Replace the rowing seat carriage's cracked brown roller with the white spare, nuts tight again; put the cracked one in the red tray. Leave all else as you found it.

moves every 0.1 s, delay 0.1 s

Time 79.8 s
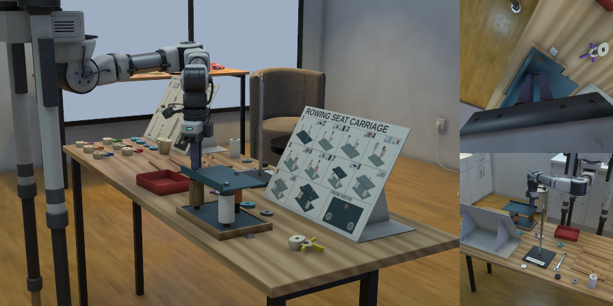C513 R481602649501600500501500600012e470534738

R499500499499438500500
R499500499499437500500
R499500499499437500500
R499500499500437500500
R499500499500437500500
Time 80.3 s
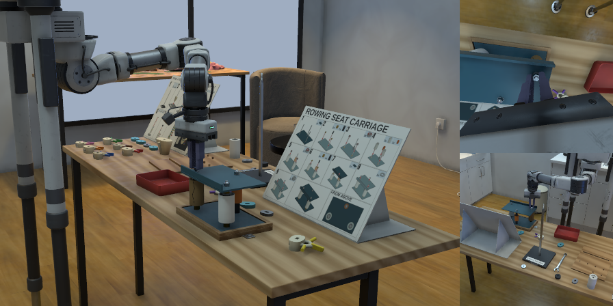C513 R481602649501600500416500554012e470532737

R499500499499438500500e499498501
R499500499499438500500
R499500499500437500500
R499501499500437500500
R499501499500438500500
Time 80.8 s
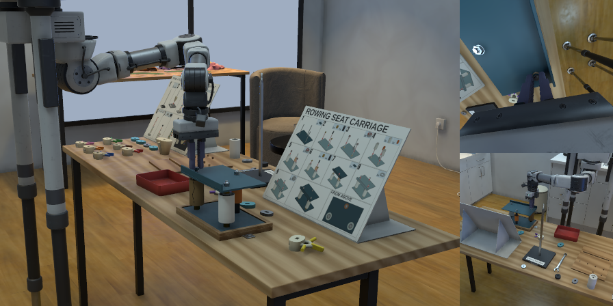C513 R481602649500600500415500447012e470530737

R499501499500438500500
R499501499500437500500
R499501499500437500500e500495498
R499501499500438500500
R499501499500438500500
